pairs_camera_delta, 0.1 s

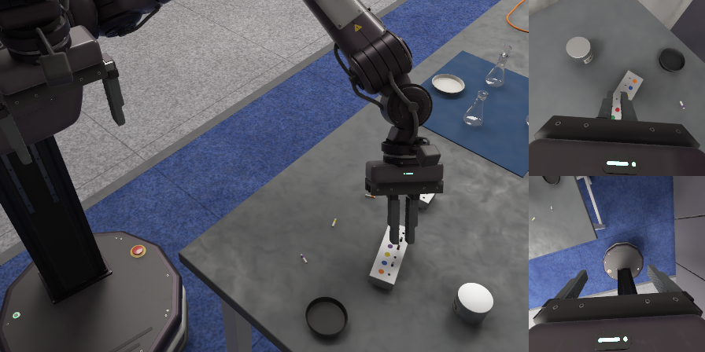R -238 -54 632, 0 69 72, -81 42 -40, 110. L 221 96 823, 3 98 20, -100 4 -3, 14. Camera 715, 0 -69 -72

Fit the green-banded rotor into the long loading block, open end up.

R: position x=+0 y=+0 z=+0 rotation rx=+0.0 ry=+0.1 rz=-0.1 | L: position x=+6 y=-6 z=+7 rotation rx=+0.1 ry=+0.0 rz=-0.1
